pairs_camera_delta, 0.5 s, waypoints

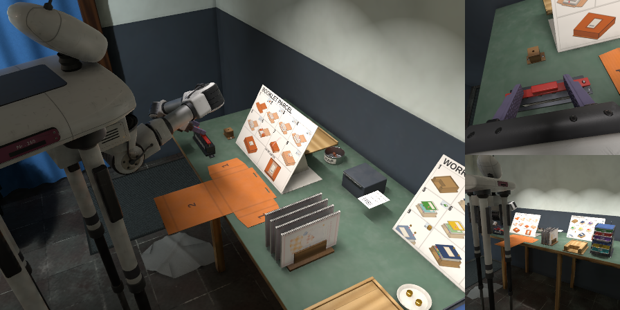R -149 -123 1773, 75 28 60, 42 50 -76, 72. Base. Camera 1808, -6 -82 -57

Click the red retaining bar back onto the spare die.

position x=-48 y=-49 z=-58 rotation rx=+0.2 ry=+0.2 rz=+0.2 grip=+23
